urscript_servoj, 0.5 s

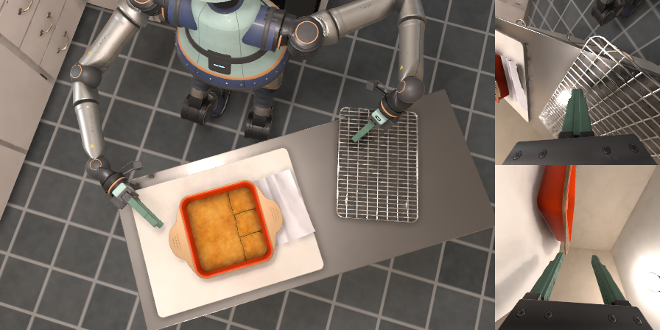R joints 69 29 -66 66 -29 32 -173, 652 -20 93, 44 90 1, -1 0 100, 56. L joints 82 132 -74 122 -58 73 -136, 243 463 34, 43 -29 -86, -71 48 -51, 0. Torso joints 249. Camera 631 234 1251, -17 -5 -98, -28 96 0
servoj([1.2027, 0.5103, -1.1468, 1.1526, -0.4996, 0.5632, -3.0144]) # right
rq_move(76) # right
servoj([1.4248, 2.3073, -1.2859, 2.1222, -1.0169, 1.2774, -2.3670]) # left
rq_move(255) # left
set_torso([0.249])

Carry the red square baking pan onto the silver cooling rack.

servoj([1.2039, 0.5088, -1.1475, 1.1502, -0.4999, 0.5640, -3.0138]) # right
servoj([1.3561, 2.2482, -1.2223, 2.2839, -1.1082, 1.1306, -2.0502]) # left
